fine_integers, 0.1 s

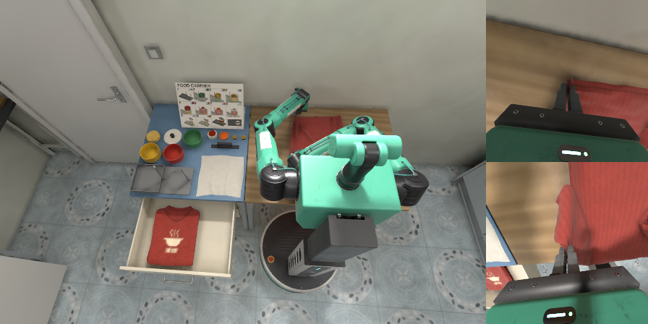R 264 153 284, -1 11 -99, 0 -99 -11, 4. L 755 81 223, 13 3 -99, 1 -100 -3, 5. Base. Camera -315 304 1625, 45 7 -89, 6 -100 -5
26374,15331,28374,-30335,15,84,416,75500,8125,22269,-31022,-58,-2067,533,0,0,0

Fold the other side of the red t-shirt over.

26371,12588,30013,-30088,27,101,612,75523,7198,22891,-30921,-59,-2377,660,6,1,2
